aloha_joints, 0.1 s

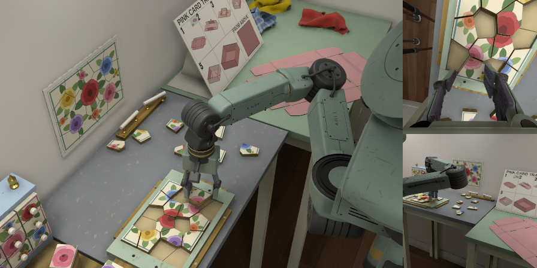R joints 71 102 -75 133 -71 93 -42, 561 -14 54, 0 0 -100, 96 27 0, 59. Torso joints 569. Base. Camera 176 680 976, 36 -65 -67, -88 -48 -1
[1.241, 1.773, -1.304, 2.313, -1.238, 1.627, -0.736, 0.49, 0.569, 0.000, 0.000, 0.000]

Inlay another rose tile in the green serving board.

[1.241, 1.771, -1.309, 2.315, -1.243, 1.624, -0.736, 0.44, 0.569, 0.000, 0.000, 0.000]
